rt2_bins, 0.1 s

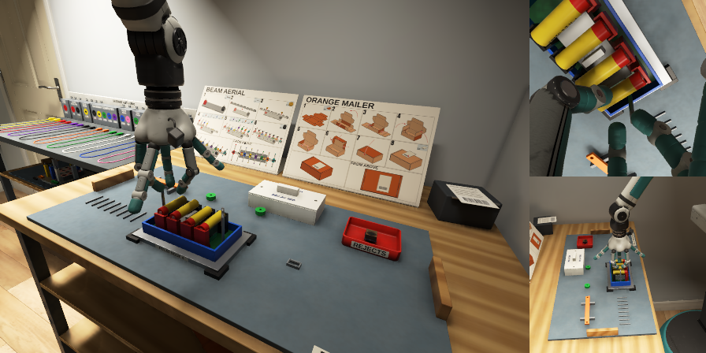R 569 26 121, 0 0 -100, 21 98 0, 27, tips 0 -22 146, 111 -36 131, 13 17 146, -13 17 147, -111 -36 131. Base. Camera 166 -254 338, 90 21 -38, 25 -97 5

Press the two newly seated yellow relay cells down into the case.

0 128 128 125 128 128 128 211 128 128 128 128 128 128 128 128 128 128 128 128 128 128 128 128 128 128
